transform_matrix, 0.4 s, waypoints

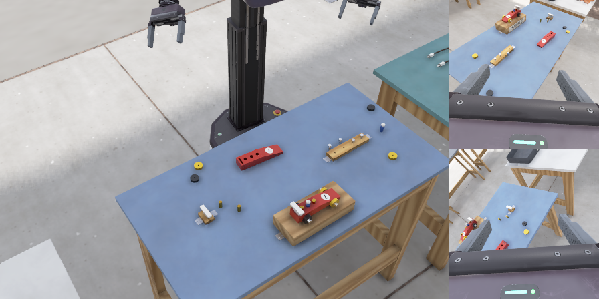R 338 -564 409, 71 -46 -53, -68 -65 -35, 110. L 440 169 330, 55 -70 -45, -79 -61 -1, 110. Base. Camera 1715 -1007 1396, -62 29 -73, 45 89 -3
right matrix: 0.182 -0.676 0.714 0.338 -0.602 -0.651 -0.463 -0.564 0.777 -0.346 -0.525 0.409; gripper: 0.110
left matrix: 0.272 -0.793 0.545 0.440 -0.364 -0.609 -0.704 0.169 0.891 -0.006 -0.454 0.330; gripper: 0.110
base: 0.000 0.000 0.000

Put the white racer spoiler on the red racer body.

right matrix: 0.182 -0.676 0.714 0.337 -0.602 -0.651 -0.463 -0.562 0.777 -0.346 -0.525 0.410
left matrix: 0.272 -0.793 0.545 0.439 -0.364 -0.609 -0.704 0.171 0.891 -0.006 -0.454 0.330
base: 0.003 -0.007 -0.008
